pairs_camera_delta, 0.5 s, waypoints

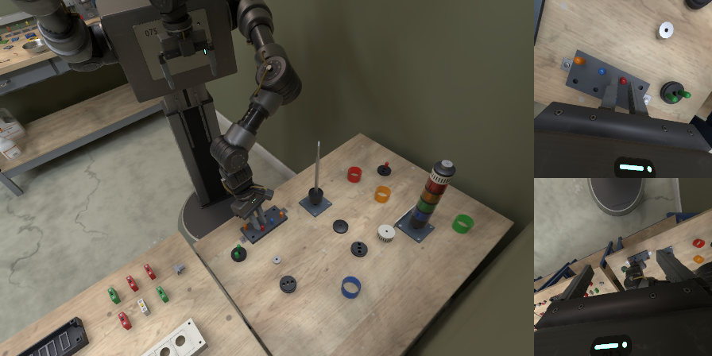R -201 -273 824, 8 67 73, 90 -37 24, 110. L -23 145 980, 31 77 55, -63 61 -49, 20. Base. Camera 862, -8 -67 -73

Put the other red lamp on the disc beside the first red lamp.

R: position x=+0 y=+0 z=+0 | L: position x=+7 y=+12 z=+5 rotation rx=-0.1 ry=+0.0 rz=+0.1
